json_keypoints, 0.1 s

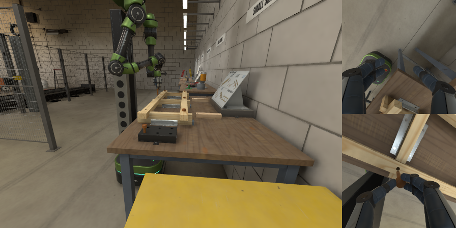R 202 -87 169, 4 -7 -100, 51 -86 8, 10, tips 0 -13 144, 12 12 146, -12 16 146. L 67 613 147, 0 0 -100, 87 50 0, 60, tips 0 39 146, 12 -38 146, -12 -38 147. Base. Camera 440 -1326 306, -9 95 -29, 99 10 1
{"right": {"points": [197.7, -78.6, 288.8, 194.5, -74.2, 168.0, 209.5, -99.5, 170.3], "thumb": [0.0, -12.9, 144.0], "index": [11.5, 12.0, 145.7], "middle": [-11.5, 15.6, 146.1]}, "left": {"points": [67.5, 612.9, 267.3, 102.3, 633.0, 147.3, 32.6, 592.8, 147.3], "thumb": [0.0, 39.2, 145.7], "index": [11.5, -38.3, 146.4], "middle": [-11.5, -38.2, 146.5]}, "base": [0.0, 0.0, 0.000]}

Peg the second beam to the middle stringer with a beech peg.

{"right": {"points": [201.7, -71.8, 274.1, 201.2, -75.5, 153.8, 211.4, -92.6, 155.9], "thumb": [0.0, 8.5, 133.7], "index": [11.5, -5.7, 137.4], "middle": [-11.5, -8.4, 134.1]}, "left": {"points": [67.7, 612.7, 267.4, 102.5, 632.9, 147.4, 32.7, 592.7, 147.4], "thumb": [0.0, 39.2, 145.8], "index": [11.5, -38.5, 146.4], "middle": [-11.5, -38.8, 146.5]}, "base": [0.1, 0.0, 0.000]}
